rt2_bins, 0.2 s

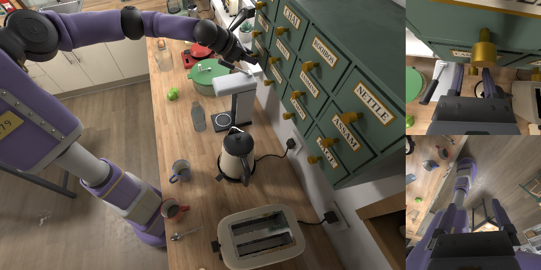R 265 -162 637, 0 0 -100, 0 -100 0, 68. L 409 546 477, 55 56 -62, 71 -71 0, 34. Camera 609 22 886, -36 41 -84, 84 54 -10

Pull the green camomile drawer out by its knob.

0 128 128 128 128 128 128 0 128 128 129 129 127 128 127
